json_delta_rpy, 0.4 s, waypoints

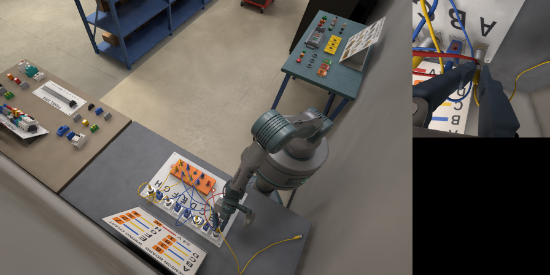R 286 -469 89, 41 -31 -86, 72 69 9, 12. Base. Camera 493 -655 1254, -52 18 -84, 25 97 5

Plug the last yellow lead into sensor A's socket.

{"arm": {"position": {"x": 0.2, "y": -0.3, "z": -3.3}, "rotation": {"roll": 0.1, "pitch": 0.0, "yaw": 0.0}, "grip": 0.00}, "base": {"forward": 0.2, "left": 0.1, "turn_left": 0.0}}
